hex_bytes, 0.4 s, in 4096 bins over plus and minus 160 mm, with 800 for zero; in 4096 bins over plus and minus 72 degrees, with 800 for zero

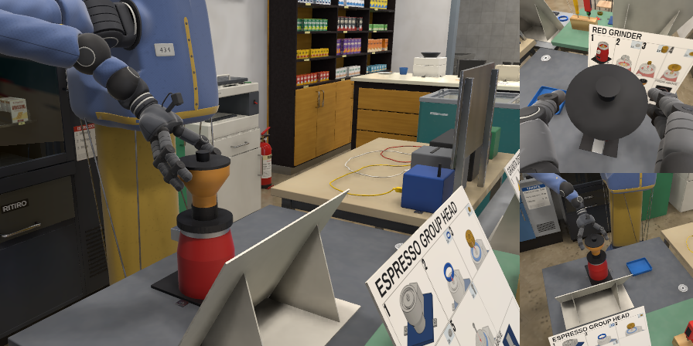R -130 296 1071, 68 67 -31, -42 0 -91, 140, tips 0 -82 177, 15 81 178, -15 81 178. Base. Camera 588, 0 28 96, 100 0 0

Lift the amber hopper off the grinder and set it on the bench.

7FA7F780780080080027080083F7FF8007AE7FA8007AE7FA800800800
